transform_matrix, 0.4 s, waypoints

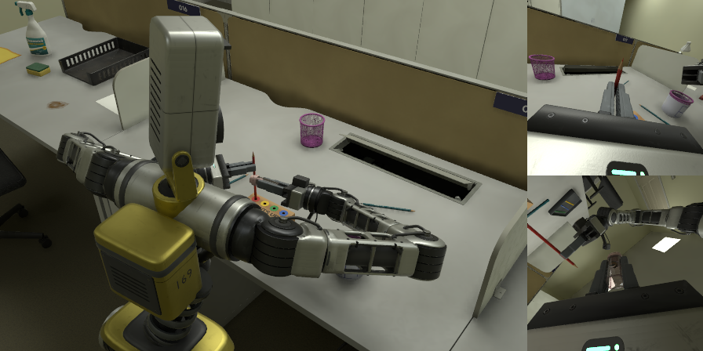R 355 11 225, -12 99 6, -91 -13 38, 21. L 463 130 169, 73 -68 0, -68 -73 -1, 5. Base. Camera -544 -606 1053, 66 46 -59, 54 -84 -4
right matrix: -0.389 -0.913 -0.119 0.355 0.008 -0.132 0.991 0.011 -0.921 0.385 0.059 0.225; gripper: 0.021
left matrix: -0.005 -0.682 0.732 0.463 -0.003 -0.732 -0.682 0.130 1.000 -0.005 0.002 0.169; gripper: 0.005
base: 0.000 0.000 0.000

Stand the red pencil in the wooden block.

right matrix: -0.388 -0.914 -0.119 0.355 0.006 -0.131 0.991 0.011 -0.922 0.384 0.056 0.225; gripper: 0.012
left matrix: -0.004 -0.682 0.732 0.462 -0.003 -0.732 -0.682 0.130 1.000 -0.005 0.001 0.163; gripper: 0.000
